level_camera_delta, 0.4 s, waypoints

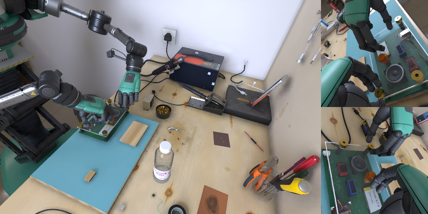R -194 497 492, 1 100 -1, 89 0 45, 50, tips 15 14 124, 24 79 126, 6 79 125, -10 40 66, -21 39 59. L -102 494 598, 0 100 0, 18 0 98, 20, tips 16 -29 125, 24 -65 125, 7 -65 125, -10 -40 65, -22 -40 58. Base. Camera 558, 5 64 77, 100 -7 0

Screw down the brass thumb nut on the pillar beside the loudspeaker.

R498508499499500502500t498501501i501501501m500501501r500500500l500500500 L499501499500414501501t500501500i500500500m500499500r500500500l500500500 B500500500
